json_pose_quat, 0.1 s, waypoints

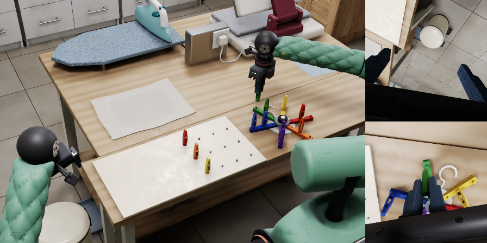R 801 -267 112, 0 0 -100, 43 -90 0, 11. L 455 566 295, 37 -16 -91, -23 94 -26, 110. Base. Camera -440 630 1214, 69 -32 -65, -40 -92 3
{"right": {"position": [0.801, -0.267, 0.112], "rotation": [0.001, -0.975, -0.223, 0.002], "gripper": 0.011}, "left": {"position": [0.455, 0.566, 0.295], "rotation": [0.176, -0.138, 0.969, -0.110], "gripper": 0.110}, "base": [0.000, 0.000, 0.000]}

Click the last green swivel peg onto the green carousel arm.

{"right": {"position": [0.802, -0.267, 0.095], "rotation": [-0.002, -0.978, -0.209, 0.000], "gripper": 0.000}, "left": {"position": [0.454, 0.567, 0.295], "rotation": [0.177, -0.135, 0.969, -0.109]}}
